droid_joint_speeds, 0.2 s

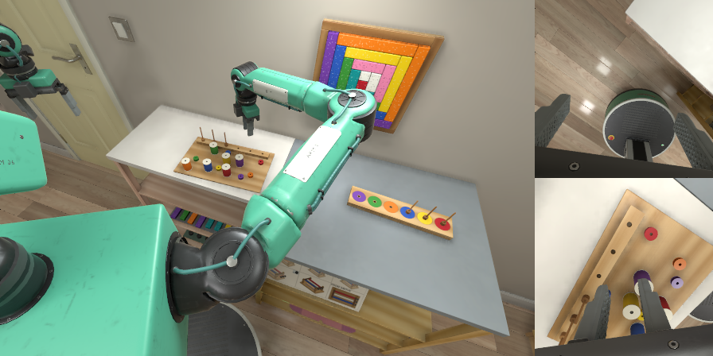R joints 106 49 -111 89 -79 81 -68, 646 -338 154, 0 0 -100, -97 -25 0, 30. L joints 111 40 -97 87 -75 97 -133, 637 238 296, 0 0 -100, 0 -100 0, 110. Torso joints 636. Base. Camera -77 -271 753, 62 -13 -77, -17 -98 2

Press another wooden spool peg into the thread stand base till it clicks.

[-0.15, -0.57, 0.11, -0.49, 0.09, 0.00, 0.09, 0.73, 0.00, 0.00, 0.00, 0.00, 0.00, 0.00, 0.00, 0.00, -0.001, 0.000, 0.000, 0.00]
